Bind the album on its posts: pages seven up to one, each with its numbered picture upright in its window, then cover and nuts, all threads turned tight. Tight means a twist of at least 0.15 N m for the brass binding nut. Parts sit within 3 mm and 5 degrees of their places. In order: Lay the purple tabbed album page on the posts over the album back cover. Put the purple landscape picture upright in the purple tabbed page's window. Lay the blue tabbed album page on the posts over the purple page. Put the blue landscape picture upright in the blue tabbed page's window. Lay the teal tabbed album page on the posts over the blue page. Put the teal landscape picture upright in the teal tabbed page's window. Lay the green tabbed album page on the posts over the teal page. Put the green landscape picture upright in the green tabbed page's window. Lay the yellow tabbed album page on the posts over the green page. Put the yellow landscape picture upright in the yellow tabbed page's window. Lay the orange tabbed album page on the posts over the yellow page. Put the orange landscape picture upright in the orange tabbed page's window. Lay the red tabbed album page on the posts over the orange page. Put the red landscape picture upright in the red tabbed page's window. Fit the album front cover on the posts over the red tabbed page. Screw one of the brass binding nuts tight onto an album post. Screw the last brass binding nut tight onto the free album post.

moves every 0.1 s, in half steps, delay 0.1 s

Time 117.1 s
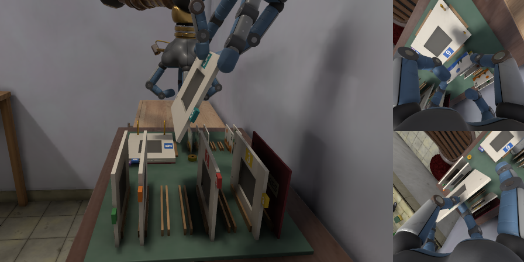C520 R501507368458591494590542511000t500490678i616500677m500509679r384500677e457434297 L483551439493600499487500599085t500552679i534500632m500447680r465500632e420473520

L422538472497500528500e502536480
L442536480498500522500
L465528488499500512500
L484518494499500506500
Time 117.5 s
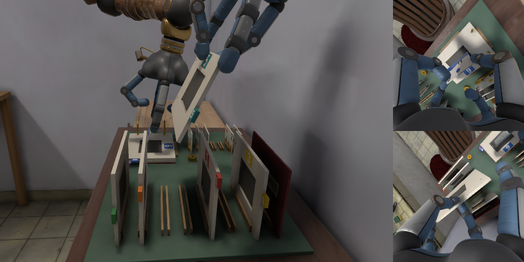C520 R501507368458591495590542511000t500490678i616500677m500509679r384500677e457434297 L468559434476597497487500599085t500552679i534500632m500447680r465500632e420480517

L494510497
hold
hold
hold
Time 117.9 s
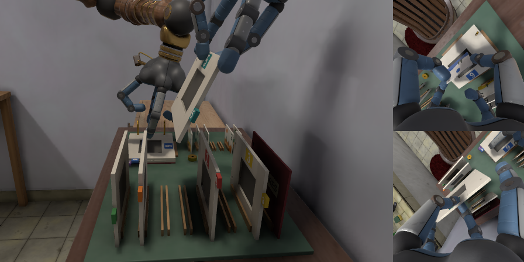C520 R501507368458591494590542511000t500490678i616500677m500509679r384500677e457434297 L467561433474597496487500599085t500552679i534500632m500447680r465500632e420481517

Rm501469477
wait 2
L496504504496500502500
L495510506492500503500
L495514506490498503500
L495514506492498503500
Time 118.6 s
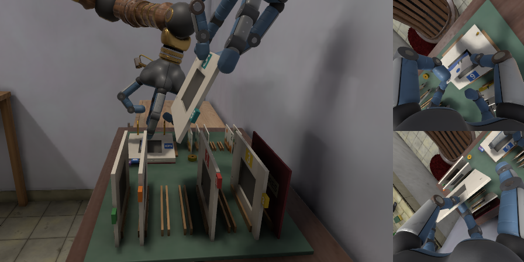C520 R501507368458591495590542511000t500490678i616500677m500509679r384500677e457434297 L467563434472596491486505599085t500552679i534500632m500447680r465500632e418483518

L495510506496500502500
L498504504
L500502502502500496500
L502504498507500493500
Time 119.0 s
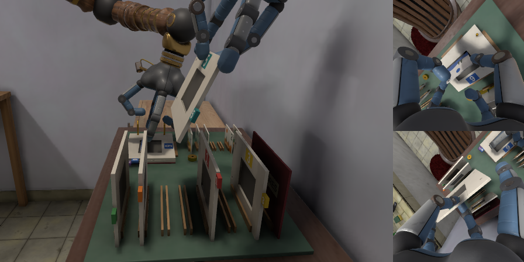C520 R501507368458591494590542511000t500490678i616500677m500509679r384500677e457434297 L467565435473596490486506599085t500552679i534500632m500447680r465500632e416485519

L504508496509500491500
L508510497507500487500
L508514497506500484500
L504518498504500482500e498500502
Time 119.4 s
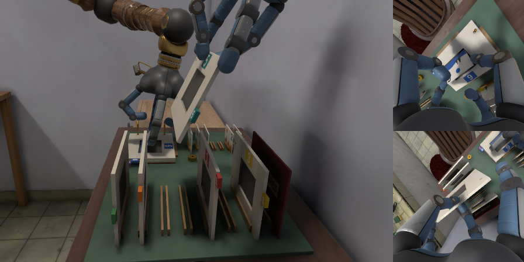C520 R501508368458591494590542511000t500490678i616500677m500509679r384500677e457434297 L469567434481598496486502599085t500552679i534500632m500447680r465500632e417484518

L502520500502500482500e493502507
L502518500502500482500
L498514500501500486500
L498508500501500492500
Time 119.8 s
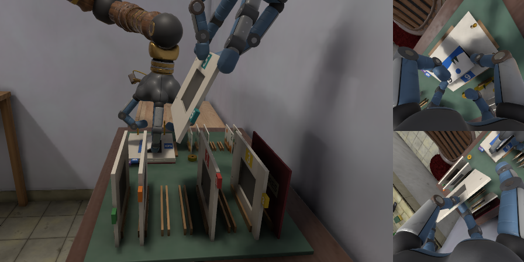C520 R501507368458591494590542511000t500490678i616500677m500509679r384500677e457434297 L470572434493600498487502599085t500552679i534500632m500447680r465500632e415485520

L498502500500500496500
hold
Lt500501501
Lt500502501
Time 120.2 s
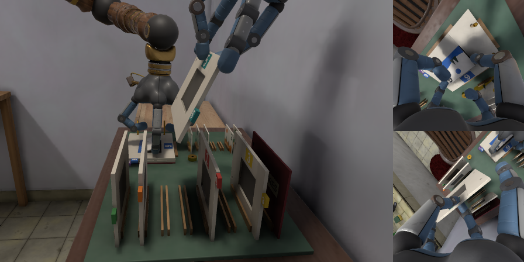C520 R501507368458591494590542511000t500490678i616500677m500509679r384500677e457434297 L470572434495600498487502599086t500552679i534500632m500447680r465500632e415485521

Lt500506500m500495500
Lt500504499
Lt500503499m500495501
Lt500504500m500496500
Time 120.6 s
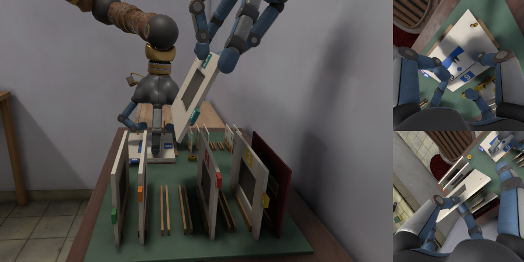C520 R501507368458591494590542511000t500490678i616500677m500509679r384500677e457434297 L470572434495600498487502599094t500557678i534500632m500443680r465500632e415485521

Lt500503500m500497499
hold
Lm500498499
Lm500497500
Lm500496500
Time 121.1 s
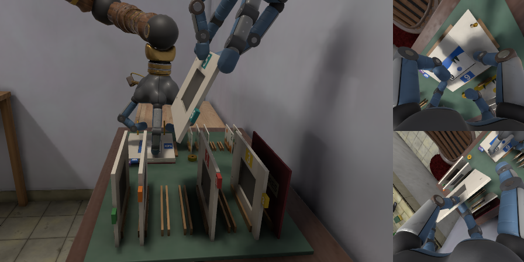C520 R501507368458591494590542511000t500490678i616500677m500509679r384500677e457434297 L470572434495600498487502599101t500560679i534500632m500440679r465500632e415485521

hold
Lm500497499
hold
hold
L498490500
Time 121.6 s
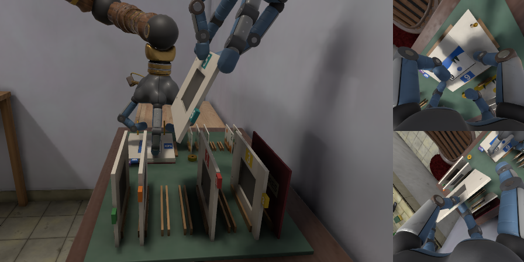C520 R501507368458591494590542511000t500490678i616500677m500509679r384500677e457434297 L470572434495600498487502599105t500560679i534500632m500436679r465500632e415485521

L498480500500502496500
L496466500503510488500
L494456499504520480500
L490452497509530471500
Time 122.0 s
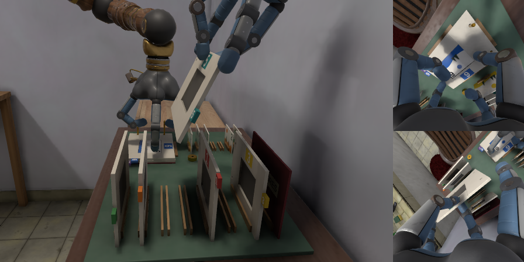C520 R501508368458591494590542511000t500490678i616500677m500509679r384500677e457434297 L470567434501600499492501600105t500560679i534500632m500436679r465500632e414481523

L483456492512538461500e502456516
L468462483516540457500
L454470475519540456500
L445476470521538454500
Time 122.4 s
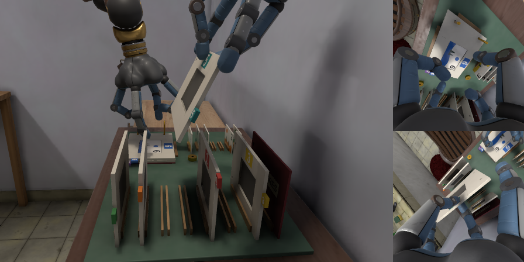C520 R501507368458591494590542511000t500490678i616500677m500509679r384500677e457434297 L466558432530595506519488597105t500560679i534500632m500436679r465500632e415473526

L443478470521534456500
L453484473516526465500
L468488481510518477500
L483494490507508489500
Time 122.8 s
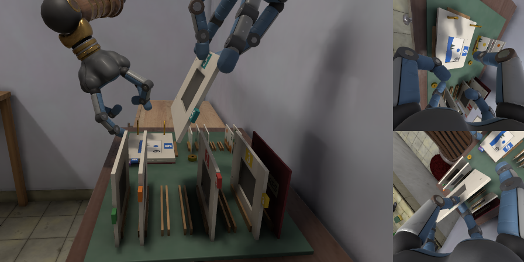C520 R501507368458591495590542511000t500490678i616500677m500509679r384500677e457434298 L457553426558581507535467588105t500560679i534500632m500436679r465500632e420472521

L492498497502502496500
hold
L496500500500500500500
hold
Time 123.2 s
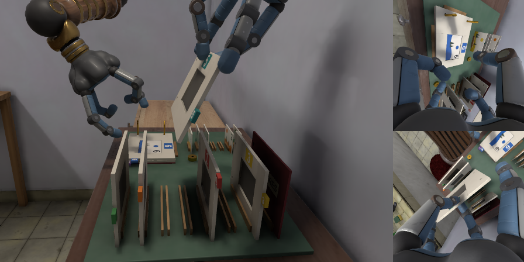C520 R501508368458591494590542511000t500490678i616500677m500509679r384500677e457434298 L456553425561579507536464586105t500560679i534500632m500436679r465500632e421472520

L498498500
Li500500501m500499501r500500501
Lt500512502i508500514m500488501r493500514
Lt500537501i537500536m500464499r463500536
Lt500561489i579500535m500443490r421500535
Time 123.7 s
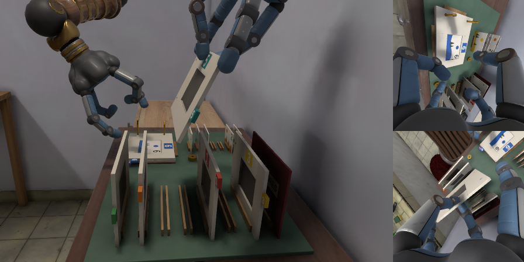C520 R501507368458591495590542511000t500490678i616500677m500509679r384500677e457434297 L456553425561579508536464586120t500567680i538500642m500429680r462500641e421472520

Lt500561479i590500514m500442483r410501514
Lt500539481i563500495m500460483r437501495
Lt500517489i532501488r468500488
hold
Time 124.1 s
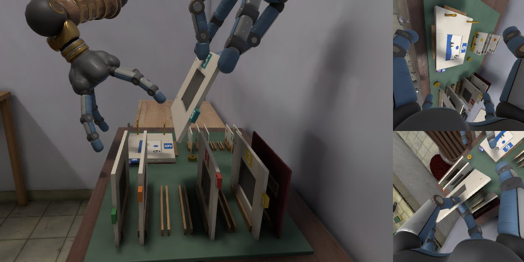C520 R501507368458591494590542511000t500490678i616500677m500509679r384500677e457434297 L456553425561579508536464586196t500627667i630500666m500365664r370500666e421472520

Lt500505494
Lt500501498i502500499r498500499
L498492498500500498500t500488510i494500503m500506503r506500503
L501480490502502496500t500486511i487500507m500512506r513500507
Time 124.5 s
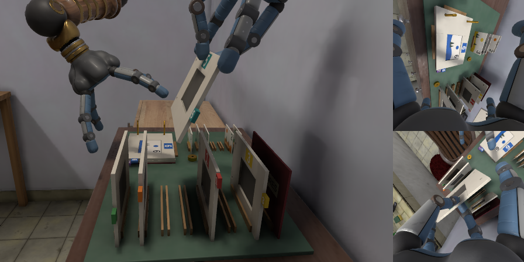C520 R501507368458591494590542511000t500490678i616500677m500509679r384500677e457434297 L456552425561579508536464586196t500636660i638500662m500362662r363500662e421472520

L506460479505504492500t500488510i487500508m500512507r513500508
R498498502 L511436467507504489500t500491507i489500508m500511507r511500508
R494500516 L512420459507506487500i494500504r506500504e541460452
R492500539 L515410453508508485500t500498501i493500504m500506504r506500504
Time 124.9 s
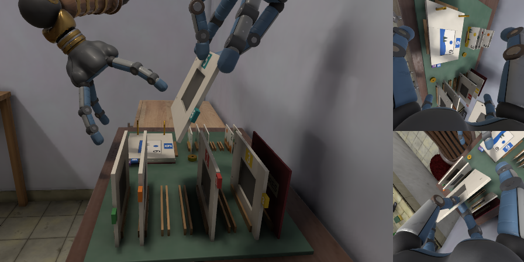C520 R501508369458591494590542511000t500490678i616500677m500509679r384500677e457434298 L458542420566575509536459584196t500620673i623500671m500376670r377500671e428466512

R487500565e517502554 L517406453510506485500t500502498i497500501m500502501r503500501
R485500589e519506568 L517408453510506483500t500495501i487500505m500511504r513500505
R483500603t500520487m500469477e520508580 L522420458508506481500t500501500i499500501m500502501r501500501
R481502609e519510588 L532442467508506479500t500497501i495500502m500506503r505500502
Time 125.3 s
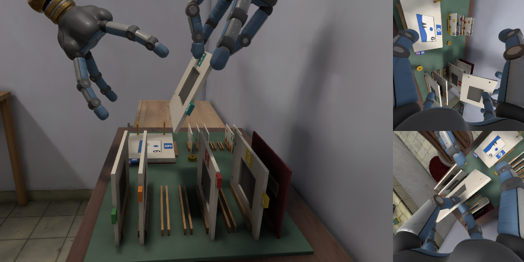C520 R498508384458590494590543511000t500490678i616500677m500509679r384500677e460434311 L463521409575566510535449578196t500617674i614500675m500384674r386500675e437456499

R484502601e512512580 L544472478507504475500t500485505i478500507m500523508r523500507
R485500585e511512573 L559504490505502470500t500500501i502500499m500499500r497500499
R488500559 L564524499503500472500t500500502i504500500m500496500r495500500
R493500531 L560530502502500478500t500508497i514500495m500487495r486500495
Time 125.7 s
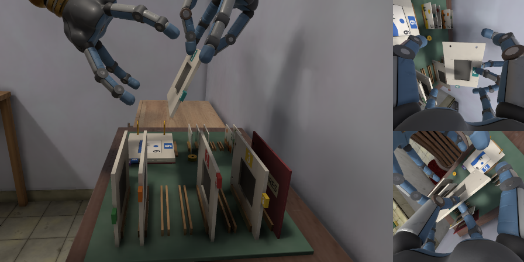C520 R495509405458590494590543511000t500490678i616500677m500509679r384500677e462436326 L475517405586550511526439575196t500613676i608500678m500392678r392500678e440453493

R495500512502500498500 L552528503501500486500r494500497
L540522502
L526514503
L512506503m500499500
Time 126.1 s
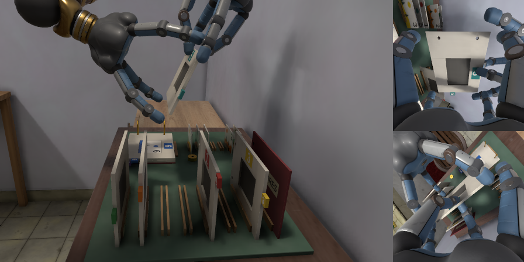C520 R495509407459591495590542512000t500490678i616500677m500509679r384500677e462436326 L486522406590542512520436574196t500617674i617500674m500383674r383500674e440455493

Le500494504
hold
hold
hold
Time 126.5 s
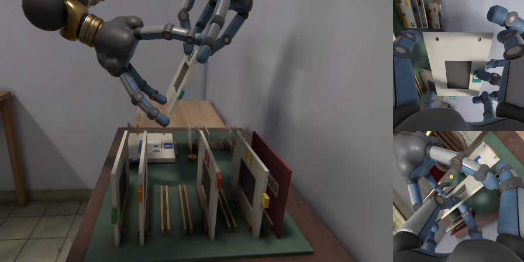C520 R495509408459591495590542512000t500490678i616500677m500509679r384500677e462436326 L487523407590542512521436574196t500618674i617500674m500382674r382500674e440454493

L498500500500500498500t500495503i496500503m500505503r504500503
L496500500t500490505i491500505m500511505r510500505
Lt500489504i489500504m500512504r512500504
Lt500492502i488500502m500511502r512500502
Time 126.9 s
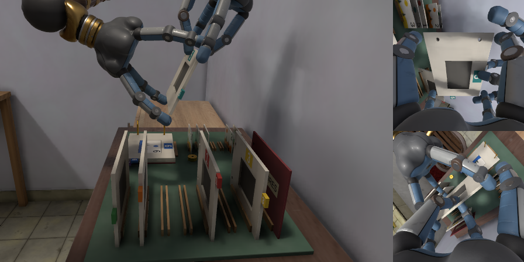C520 R495509408459591495590542512000t500490678i616500677m500509679r384500677e462436326 L487523407590542512520436574196t500609678i610500678m500391678r391500678e440454492

Li489500501m500510501r510500501
Lt500498500i488500500m500508500r512500500
Lt500505499i495500502m499505502r505500502
Lt500498502i488500504m498514504r514500504
Lt500490503i479501505m498524505r523499505
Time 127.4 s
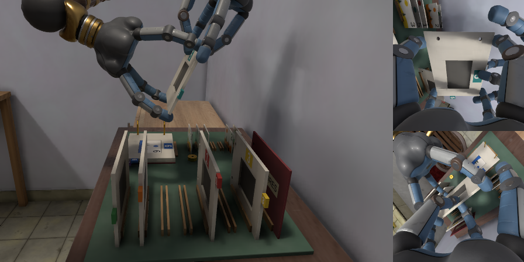C520 R495509408459591495590542512000t500490678i616500677m500509679r384500677e462436326 L487523406590542512520436574191t500608678i601500679m501397679r398501678e440454492

Lt500488503i475500504m499526504r526499504
L498498502t500489503m498524504r525498504
Li478502503m497524504r525497504
Li479503503m496524504
Lm495523504
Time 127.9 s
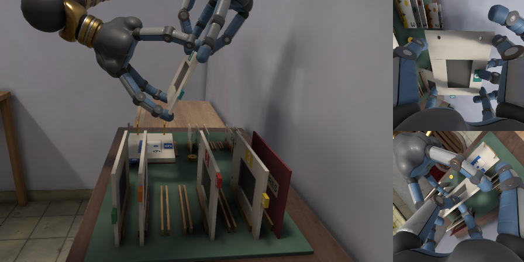C520 R495509408459591495590542512000t500490678i616500677m500509679r384500677e462436326 L487523406590542512520436574186t500606679i597498680m503401680r401502680e440454492

Rt500515490m499476483 L498498502498500500500i480504503r524496504
Rt500505497m500491495
Rt500499500m500501500
Rt500499500m500501500 Lm494523503
Rt500499500m500502500
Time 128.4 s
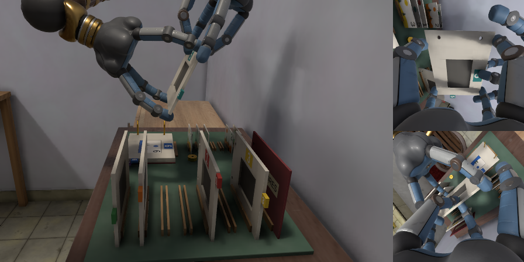C520 R495509408459591495590542512003t500489679i616500677m500511679r384500677e462436326 L487523406590542511521436574186t500606679i597499680m503401680r401502680e440454493

Rt500498499 Li479505503m493523503r524495503
Rm499501499
R498498500t500499500
hold
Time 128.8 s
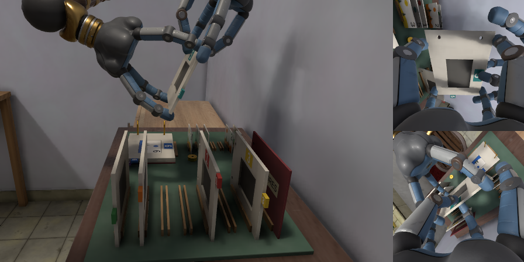C520 R495509407459591495590542512007t500487678i616500677m500513679r384500677e462436326 L487523407590542511520436574186t500607679i597499680m503401680r401503680e440454493

R498494500i502500499m500501500r498500499 Li480506503m492522503r524494503
R500490500i516500491r484500491
R506480497i522500487r480500488 L498500498
R511474487500500496500t500499500i522500486r481500488 L496502500
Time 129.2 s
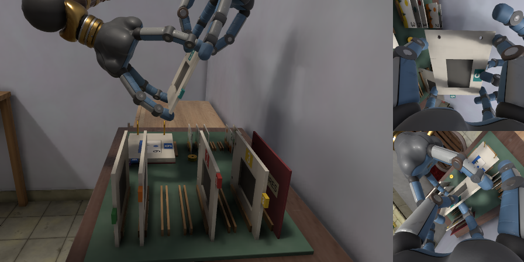C520 R496507407458591495590542512007t500487678i629500670m500514679r372500671e462436327 L487523407590542511520436574186t500607679i597500680m503401680r401502680e440454493

R516480465501500490500i515500489r486500490e496482476 L491508505500500504500t500488503i479506503m491522503r523493503
R516490439502500484500i509500493r490500492e492480443 L485514511499500510500
R517504415502500478500i505500496r492500494e485480414 L477520524498500522500
R514516401503500474500i503500497e480486401 L470524539498500536500
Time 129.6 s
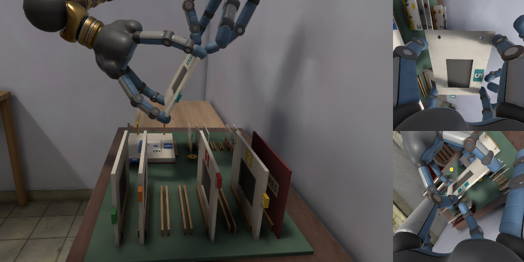C520 R501506395469595496594531512008t500486678i645500659m500514679r356500659e460430313 L484527410586550511526439575186t500607679i597500680m503401680r401502680e438455497

R515520397503500472500i501500499e471490392 L466524553497500546500i480507503m490522503r524492503
R512522399503502472500i501500499e466494396 L466524559495500552500
R510524401503502474500i504500497e462496402 L466526561492500556500
R503526408502500476500i503500497e459500409 L468530557494500556500i480508503m489522503
